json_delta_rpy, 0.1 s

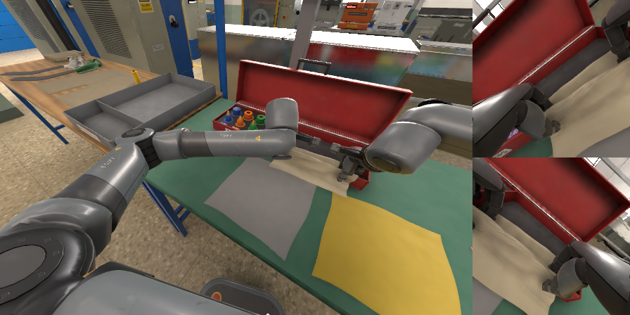R 504 -223 32, 0 1 -100, 96 -29 0, 5, tips 17 33 125, 24 54 126, 6 54 125, -13 41 62. L 561 -48 27, -1 0 -100, -96 27 1, 7, tips 19 -36 124, 25 -59 123, 6 -60 123, -13 -40 67. Base. Head 14 46. Camera 128 20 419, 68 17 -72, 25 -97 0

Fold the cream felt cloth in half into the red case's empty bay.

{"right": {"grip": 0.00}, "left": {"grip": 0.04}}
